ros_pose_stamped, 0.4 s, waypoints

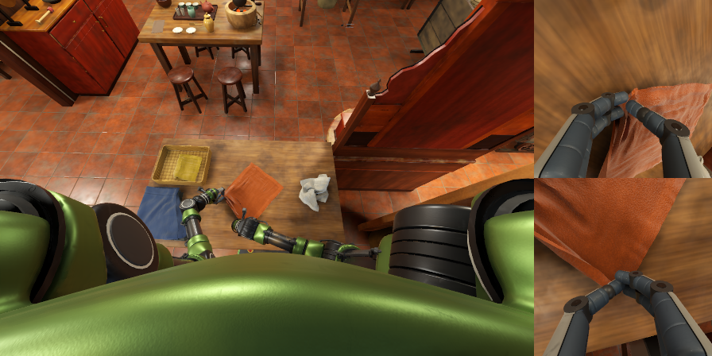R 254 105 833, 21 -15 -97, -11 -99 12, 0, tips 0 -5 143, 12 -2 144, -12 6 146. L 417 263 831, 32 -24 -92, 72 -57 40, 0, tips 0 12 143, 12 -2 146, -12 -5 146. Base. Head 0 66. Camera 91 1 1810, 41 0 -91, 0 -100 0
right_pose: {position: {x: 0.2539, y: 0.1052, z: 0.8332}, orientation: {x: 0.990, y: -0.049, z: 0.110, w: 0.068}}
right_gripper: {position: 0.0000}
right_thumb: {thumb_x: 0.0000, thumb_y: -0.0049, thumb_z: 0.1431}
right_index: {index_x: 0.0115, index_y: -0.0019, index_z: 0.1436}
right_middle: {middle_x: -0.0115, middle_y: 0.0056, middle_z: 0.1456}
left_pose: {position: {x: 0.4171, y: 0.2630, z: 0.8307}, orientation: {x: 0.881, y: 0.426, z: 0.096, w: 0.180}}
left_gripper: {position: 0.0000}
left_thumb: {thumb_x: 0.0000, thumb_y: 0.0125, thumb_z: 0.1434}
left_index: {index_x: 0.0115, index_y: -0.0016, index_z: 0.1458}
left_middle: {middle_x: -0.0115, middle_y: -0.0046, middle_z: 0.1455}
base: {forward: 0.0000, left: 0.0000, turn_left: 0.000}
head: {pan: 0.000, tilt: 1.149}

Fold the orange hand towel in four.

right_pose: {position: {x: 0.2508, y: 0.1061, z: 0.8319}, orientation: {x: 0.993, y: -0.039, z: 0.095, w: 0.065}}
right_gripper: {position: 0.0537}
right_thumb: {thumb_x: 0.0000, thumb_y: -0.0356, thumb_z: 0.1458}
right_index: {index_x: 0.0115, index_y: 0.0327, index_z: 0.1466}
right_middle: {middle_x: -0.0115, middle_y: 0.0348, middle_z: 0.1466}
left_pose: {position: {x: 0.4144, y: 0.2675, z: 0.8309}, orientation: {x: 0.885, y: 0.428, z: 0.085, w: 0.159}}
left_gripper: {position: 0.0547}
left_thumb: {thumb_x: 0.0000, thumb_y: 0.0355, thumb_z: 0.1450}
left_index: {index_x: 0.0115, index_y: -0.0338, index_z: 0.1463}
left_middle: {middle_x: -0.0115, middle_y: -0.0341, middle_z: 0.1460}
head: {pan: 0.002, tilt: 1.149}
